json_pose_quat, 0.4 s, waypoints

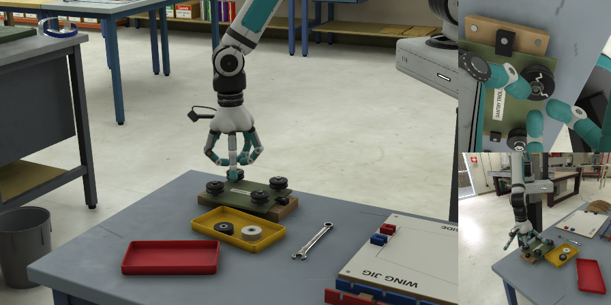R 600 -39 75, -2 5 -100, -100 -5 1, 24, tips 0 -20 131, 112 -37 130, 11 16 131, -12 16 131, -111 -36 130. Base. Camera 965 1485 690, -21 -91 -35, -97 24 -4
{"arm": {"position": [0.600, -0.039, 0.075], "rotation": [0.012, -0.725, 0.689, 0.023], "gripper": 0.024, "thumb": [0.000, -0.020, 0.131], "index": [0.112, -0.037, 0.130], "middle": [0.011, 0.016, 0.131], "ring": [-0.012, 0.016, 0.131], "little": [-0.111, -0.036, 0.130]}, "base": [0.000, 0.000, 0.000]}

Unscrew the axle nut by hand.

{"arm": {"position": [0.600, -0.039, 0.059], "rotation": [0.012, -0.713, 0.701, 0.022], "gripper": 0.021, "thumb": [0.000, -0.018, 0.131], "index": [0.111, -0.036, 0.131], "middle": [0.010, 0.014, 0.131], "ring": [-0.010, 0.014, 0.131], "little": [-0.112, -0.036, 0.130]}}
